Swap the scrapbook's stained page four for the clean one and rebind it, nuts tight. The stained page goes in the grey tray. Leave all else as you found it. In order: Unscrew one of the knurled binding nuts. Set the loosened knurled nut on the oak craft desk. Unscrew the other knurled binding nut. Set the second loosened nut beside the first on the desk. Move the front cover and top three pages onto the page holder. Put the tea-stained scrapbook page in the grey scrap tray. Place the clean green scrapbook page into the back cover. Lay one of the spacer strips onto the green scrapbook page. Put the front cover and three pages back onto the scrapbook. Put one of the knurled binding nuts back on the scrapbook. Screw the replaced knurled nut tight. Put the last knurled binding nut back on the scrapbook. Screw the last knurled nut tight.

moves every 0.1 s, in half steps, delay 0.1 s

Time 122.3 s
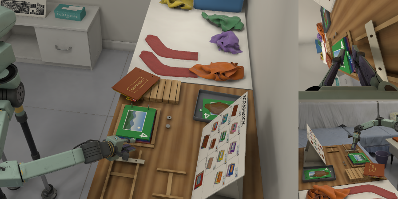C543 R484781485550562561468578446020e369735420

R490490478459478522500
R494496480459480522500
R496502484459480520500
R497508486459480520500
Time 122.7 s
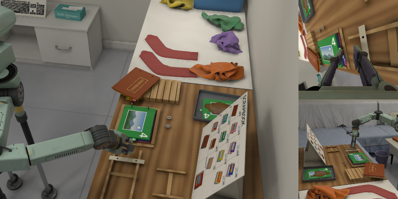C543 R482779480530584545468553422037e381717423

R499512485459480520500
R499512485459480520500
R498510488459480520500e566456539
R498510488460482519500e561480533
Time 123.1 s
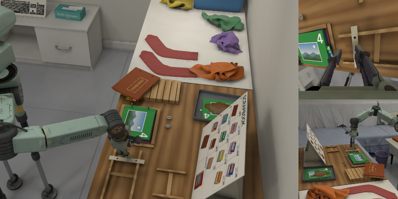C543 R482782477512597520475523406038e395705430

R497510490468484517500e552500524
R498508492477488512500e537500519
R500504496488494507500e519498510
hold
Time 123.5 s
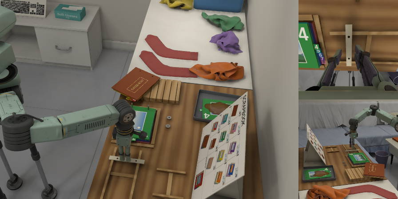C543 R481783475500600501484501401038e403705434

R500500500
hold
hold
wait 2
R500518500
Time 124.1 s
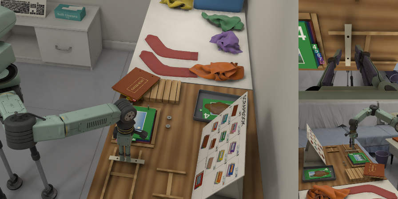C543 R481783475499600500484500401038e403705434

R501534502499500498500
R499538503
R499528503502500499472
R498516501
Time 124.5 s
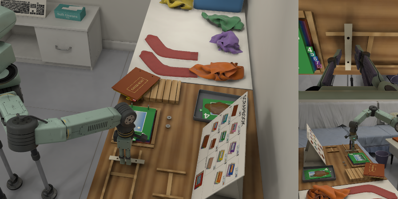C543 R481790476500600500484500401038e404708434

R500506500500502500500
hold
R500500500
hold
